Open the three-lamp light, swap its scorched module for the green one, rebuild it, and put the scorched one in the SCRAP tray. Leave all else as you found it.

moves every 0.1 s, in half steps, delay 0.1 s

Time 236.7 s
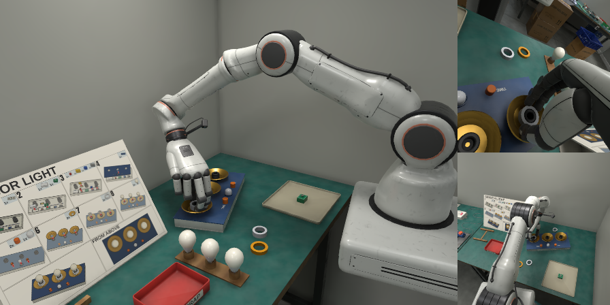C522 R474635484500600500549500413036t521534677i534590679m509593678r486557593l470556584e531523463

Rt502520496i499493497m500492497r500500496l501500496
R501498503500478500500t501514497i499493498m500494498r500500496l501501496
R501498503500438500500m500493498r500500496l501501496
R501500503500410500500t501514497i499492498m499492497r500500496l501501497
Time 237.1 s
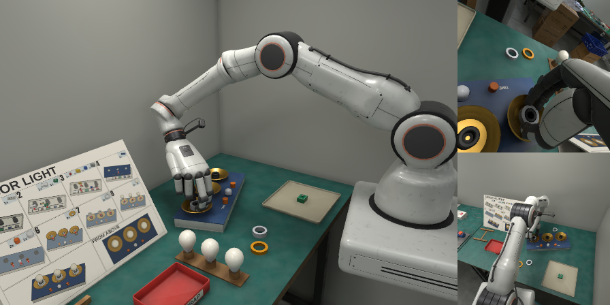C522 R473635485500600500560500420033t521538676i534591678m509594678r486557589l470557580e530524463

R499500502502400501500t502516496i498491497m499491496r500501496l500501497
R499500502503402499500t502518495i498490497m500490496r500501496l500501497
R499500502503402499500t502518496r500501496l500501497
R499500502503400499500m500491497r500501496l500501497
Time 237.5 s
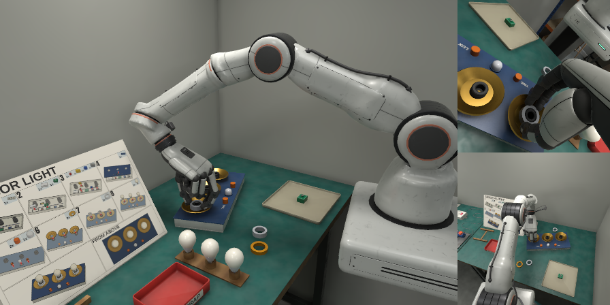C522 R473635485499600499598501481033t521538676i534591678m509593677r486558584l469558576e526524453

R499498502503400499500l500501497
R497500501503402499500r499502498
R497500501504402500500
R499500502504402502500
